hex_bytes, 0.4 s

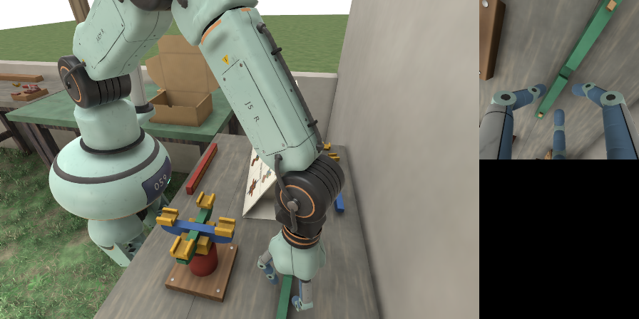R 88 472 247, -1 100 0, 95 1 -32, 46, tips 0 -31 147, 27 15 147, -27 16 146. Base. Camera 527, -1 57 82, 100 3 0

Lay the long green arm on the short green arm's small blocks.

80480891B800800800CAB8008747E27707AD7D78837AC7D6800800800
